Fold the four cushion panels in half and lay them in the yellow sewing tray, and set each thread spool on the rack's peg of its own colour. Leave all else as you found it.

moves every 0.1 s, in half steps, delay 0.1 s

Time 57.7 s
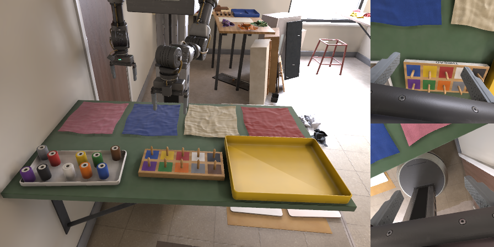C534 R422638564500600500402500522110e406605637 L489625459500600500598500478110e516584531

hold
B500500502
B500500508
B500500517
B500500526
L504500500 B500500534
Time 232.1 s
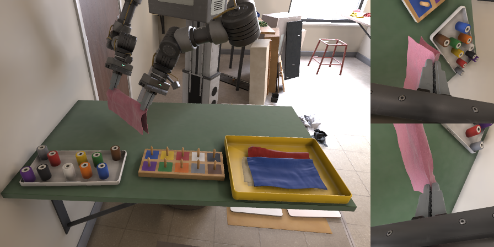C534 R425622497470583453439446442002e411597594 L466622454457584467439446442002e545540445

R500500500 L500500500 B500500564
L504498500 B500500569
R504498500 B499500573
B499500577
B500500579
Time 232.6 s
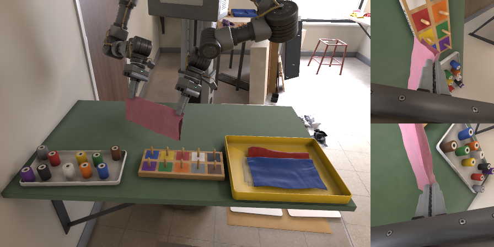C534 R451622478483583447456446429002e413597569 L502622447467584457456446428002e579540458

B500500580
R500500500500498500500 B500500581
B500500581
B500500581
B499500578
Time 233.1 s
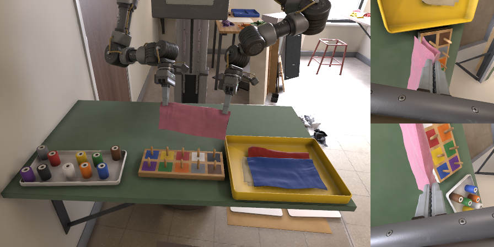C534 R488622465501583445480446418002e424597540 L546622451481584449480446418002e616540484

B499500575
B500500570
B500500566
B500500561
R498500500 B500500554
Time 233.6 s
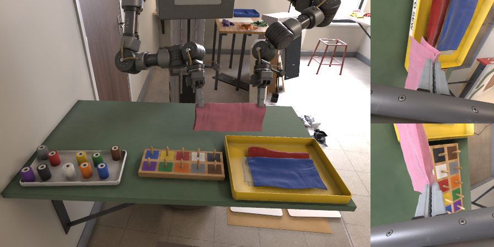C534 R523622463516583447503446416002e441597518 L582622465496584446503446416002e641540518

L500500500 B500500546
B500500539
R496500500 B500500531
L496500498 B499500523
B499500514
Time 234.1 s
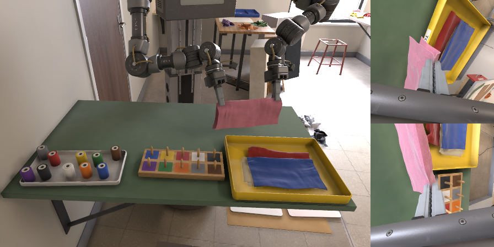C534 R542622466524583450516446417002e454597507 L600622477504584446515446417002e652540540

R496500500 B501500505
B510500497
B524500490
B539500485
B548499481
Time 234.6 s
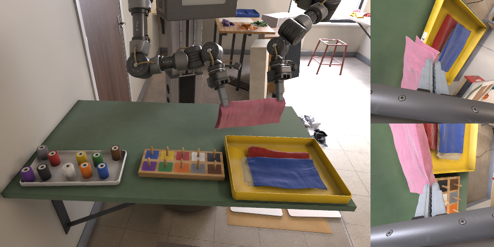C534 R544622461524583449516445418002e457597502 L602621472505584445516445418002e654541538

L503506488 B550499480
R500502496 B544499483
B532499489
B515500495
hold
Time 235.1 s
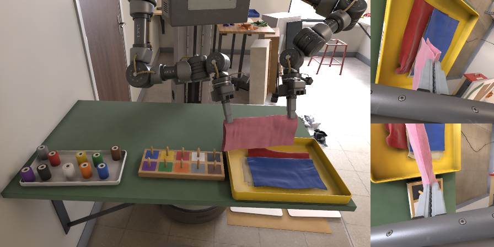C534 R544623435521584449511446416002e460597484 L603623443501585447511447416002e658540507

hold
hold
hold
hold
hold
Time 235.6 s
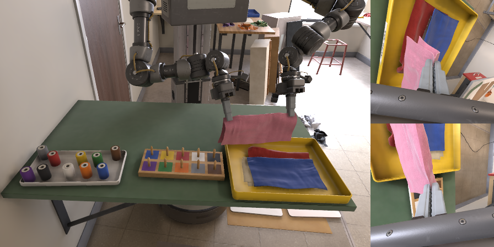C534 R544622437521583449511446417002e460597483 L603622445501584446511446417002e658540506

hold
hold
hold
hold
hold
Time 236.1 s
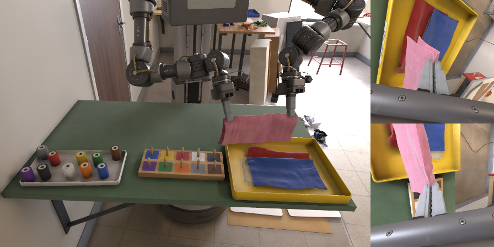C534 R544622438521583449511446417002e460597483 L603622445501584446511446417002e658540506

hold
hold
hold
hold
hold
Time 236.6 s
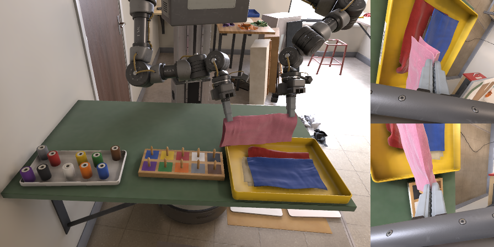C534 R544622437521583449511446417002e460597483 L603622445501584446511446417002e658540506

hold
hold
hold
hold
hold
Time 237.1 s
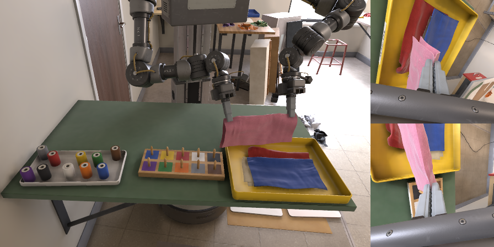C534 R544622437521583449511446417002e460597483 L603622445501584446511446417002e658540506

hold
hold
hold
hold
hold
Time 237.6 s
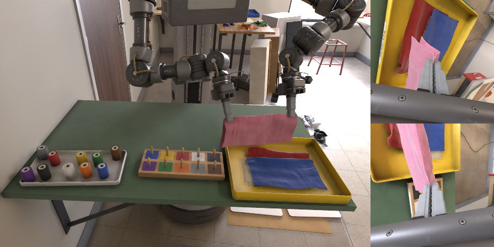C534 R544622437521583449511446417002e460597483 L603622445501584446511446417002e658540506

hold
hold
hold
hold
hold
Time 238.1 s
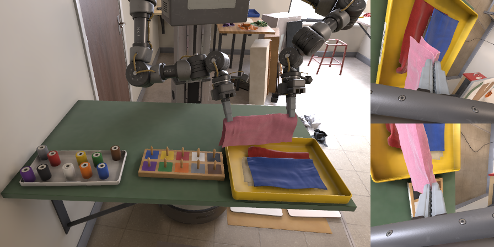C534 R544622437521583449511446417002e460597483 L603622445501584446511446417002e658540506

hold
R504500497 L505500495
R509500491500502500500 L509500489500502500500
R516498488 L516500482
R518500484500504500500 L521500476500502500500
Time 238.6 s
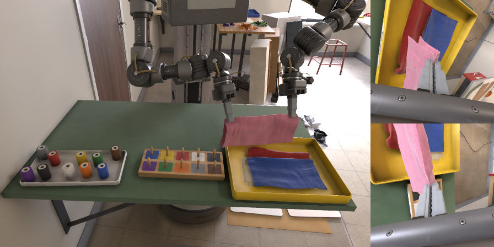C534 R546622436521583448510446417002e461597482 L604622444501584446510446416002e659540507

R523500479 L524498471500504500500
R527498473500504500500 L526498465498506500500
R530498469500506500500 L529498459498506500500
R528498467498506500500 L529500457
R526500467498506500500 L528500455500504500500
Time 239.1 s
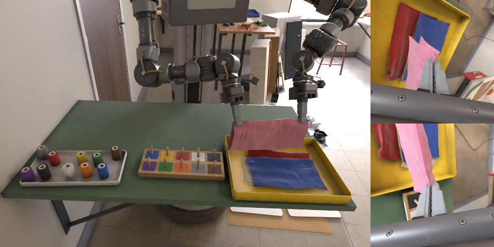C534 R552622430518583448507446416002e469596480 L611622435499584445507446416002e660539508

R524500467500506500500 L525500457500506500500
R522500466500506500500 L523500456500506500500e492488485
R520498466500506500500 L519500456500506500500
R516498466 L518500454498506500500
R516498464498504500500 L516500454
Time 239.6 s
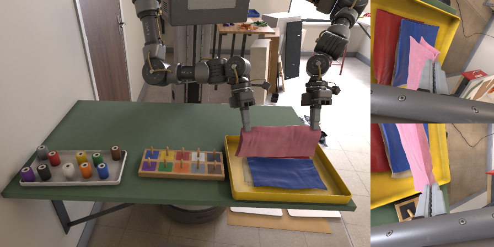C534 R558622421516583447503446416002e477593477 L617622424496584446503446416002e658537505

R514502463498504500500 L516502454498504500500
R512504463498504500500 L512504453498504500500
R511506461498504500500 L512506453498504500500
R511508461498504500500 L510508453498504500500
R511512461498504500500 L510510451498504500500
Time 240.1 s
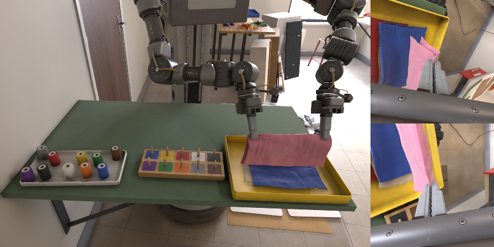C534 R561623412514582445500445417002e484590475 L620623412494583445500445417002e653538500

R509512461498504500500 L510512451496504500500
R507514461496504500500 L508514453
R505514462 L505514454498502498500
R502512466498502500500 L503512460498504498500
R501510472498502500500 L502510466
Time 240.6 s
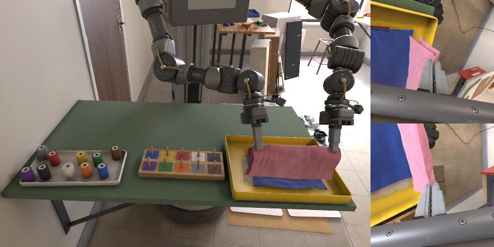C534 R563627402512581443497443418002e489586472 L622627400493582443497443418002e645541493

R500508480 L501508476498502500500
R502504486498502500500 L500504482
R501500492500502500500 L501502492
R500500498
hold
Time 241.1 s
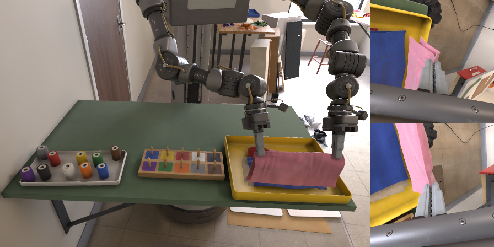C534 R564628397511581442496442418002e492584470 L622628395492582443496442418002e638543489

hold
hold
hold
hold
hold
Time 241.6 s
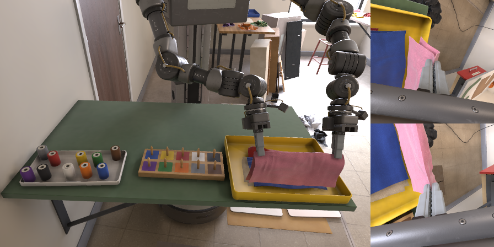C534 R564628398511581442496443418002e492584471 L622628395492582443496442418002e638543489

hold
hold
R500502500 L500504500
R500506500 L500508500
R500512500 L500512500
R500516502 L500514500
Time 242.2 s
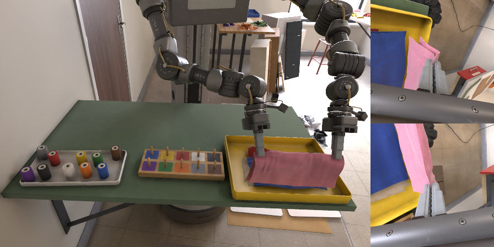C534 R564629397511581442496442418002e492584471 L623629395492582443496442418002e638543489

R498518502 L500518500
R498520502 L500520502
R500522502 L500522502500502500500
R500522504 L502522502
R500520504 L502520504
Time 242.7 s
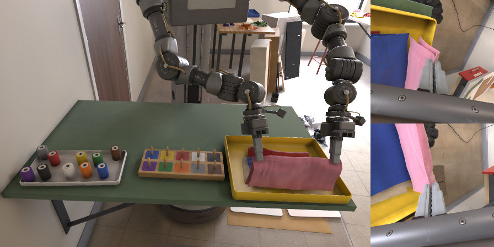C534 R564634398511581443496443418002e492585471 L623634395492582443495442418002e635546489

R499516506 L501518506
R501514512 L501514512
R502510520500500498500 L500510518
R501508526 L501508526
R500508530 L502508531
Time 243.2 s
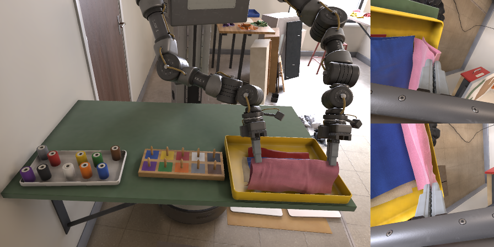C534 R564638401512581443496443418002e492586473 L623638398492582443495442418002e636549491

R500508530 L502510531e528496519
R500510530 L502510531
R501512526 L501510526502500500500
R501514524502500500500 L501512526
R501514524 L501514524502500500500
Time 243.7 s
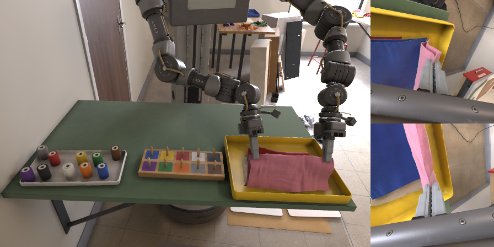C534 R564641408512581443496443418002e490589476 L623641405492582443496443418002e642549495

R503516525502500500500 L501516524502500500500
R501516524502500500500 L501518522
R501516522504502500500 L501518522502500500500
R501516522 L501518522
R501518522502500500500 L501516522504500498500
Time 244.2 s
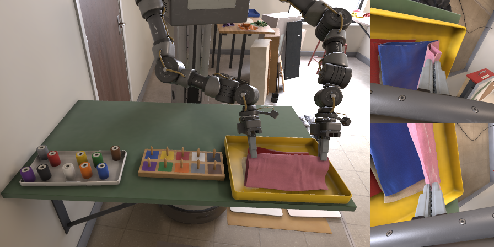C534 R565645414511583445495445417002e489591478 L623645411492583445496444417002e645551498

R499518522 L501518522
R500518520 L502518520
R500518520 L502518520
R502520520 L502518520
R502518518 L500518518
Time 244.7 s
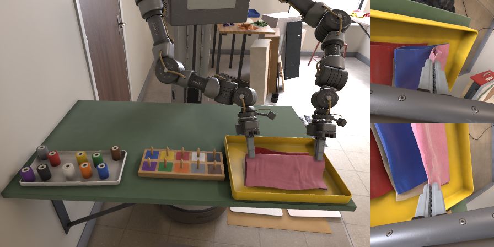C534 R565649419511583445496445416002e489592481 L624649416492584446496446416002e646553501

R500518516 L500518518
R500516516 L500516514
R500516514 L500514514
R501512512 L501512512
R499510510 L501510510
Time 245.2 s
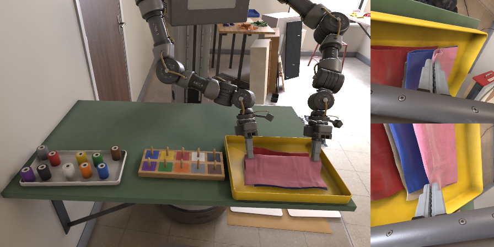C534 R565654423511583445496445416002e489593483 L624654420492584446496446416002e647556503

R499508508 L501508506
R500506504 L500506504
R500504502 L500504502
hold
hold
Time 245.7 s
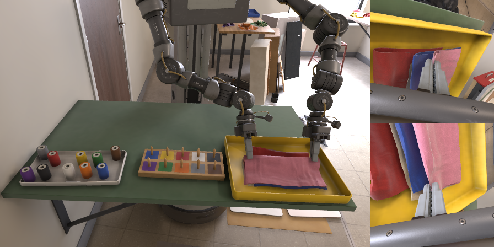C534 R565655424511583445496445416002e489594484 L624655421492584446496446416002e647557504

hold
R500498502500500500510 L500498502500500500510
R500498504500500500512 L500498504500500500512
R500498504 L502496504
R500496504500500498506 L500496504500500500506
R500496504 L500496504
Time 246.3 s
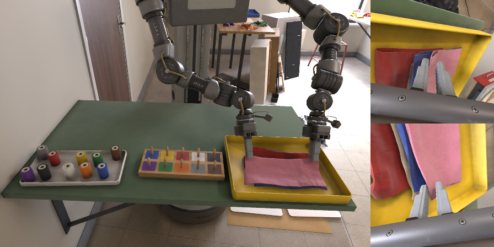C534 R565655425511583445496445416020e489594484 L624655422492584446496446416020e648557505

R500498504 L500498504
hold
hold
hold
R501492510 L499494510
R502486520 L500486520
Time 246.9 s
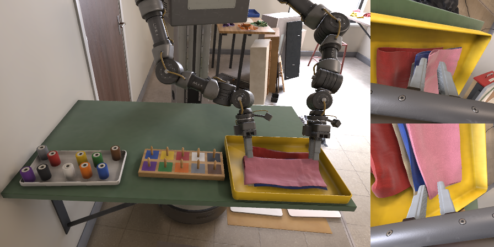C534 R565655426512583445495445416020e488594484 L624655422492584446496446416020e649556505

R502478531 L502478531
R502472536 L502472536
R502464534504500500500 L504466537502502500500e536468520
R500462530508500499512 L502462532506502501512
R501458526510500499500 L501458526510500501500
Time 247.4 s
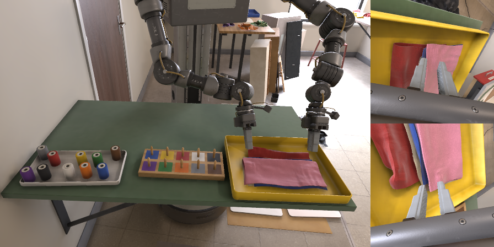C534 R565649433512583446495446416020e486595484 L625649430492584446495446416020e656552510

R501458524510498499524 L499456524510500499524
R502452520510498497500 L502452520510500499500
R500452518510498497516 L502452518510500499514
R501458512508500499500 L501458512510500499500
R501470506506500499500 L499468506
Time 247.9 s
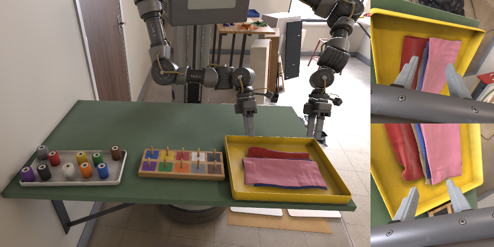C534 R566639438514587453496453412050e484596485 L625639435492588453495452412050e662543512

R500484500 L500484502504500500500
R500494500
R500498500
L498500500
hold
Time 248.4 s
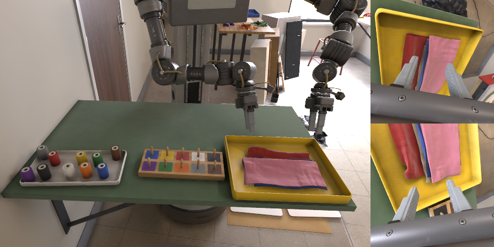C534 R566633439515589456495456410051e485596485 L625633437492590456495456410050e662540511

hold
R494500499500504498500
R486500500502508496500
R476500501503514494500
R468498500503520492500
R460498499503526490500
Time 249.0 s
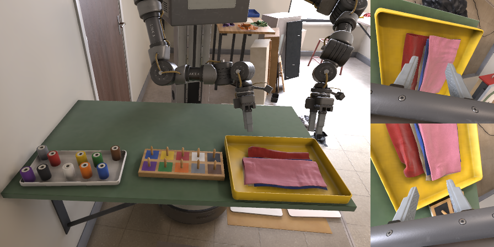C534 R563633439514589456490458410051e483596485 L625634436492590456495456410050e662540511

R454498500505528491500
R448498500505532489500
R448498500506534487500
R446500500506534487500
R446498500505534489500
